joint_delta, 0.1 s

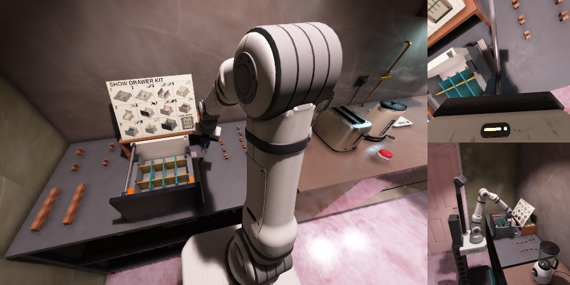R joints -7 11 123 5 35 25, 503 65 207, 18 7 -98, -36 -92 -13, 10. Torso joints 566. Base. Camera 3 133 739, 68 -15 -71, -21 -98 0

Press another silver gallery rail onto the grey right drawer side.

R441440546518516444490 B500500500
